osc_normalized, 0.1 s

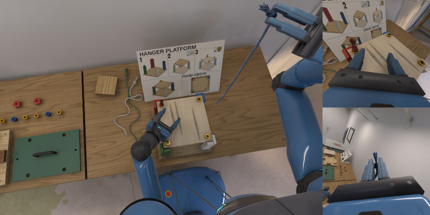R 438 -93 1617, 52 84 15, 60 -48 63, 14. L 432 96 1070, 63 -61 -47, -70 -72 0, 64. Base. Camera 175 172 1940, 33 -5 -94, -16 -99 -1

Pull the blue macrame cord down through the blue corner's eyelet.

[0.002, 0.086, 0.010, 0.011, -0.001, -0.005, 0.76, 0.000, 0.000, 0.000, 0.000, 0.000, 0.000, -0.37, 0.000, 0.000, 0.000]
